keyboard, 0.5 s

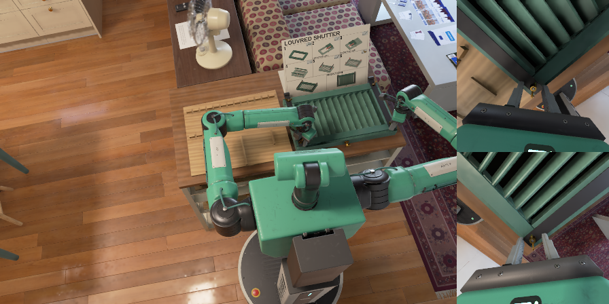R 617 1436 859, -1 100 -2, 39 2 92, 39. L 195 1436 792, 0 100 -1, 70 -1 -71, 39. Base. Camera 1504, -9 88 46, 100 10 0

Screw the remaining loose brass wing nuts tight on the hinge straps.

R> f1 w1 i1 q64 j1 L> r1 q64
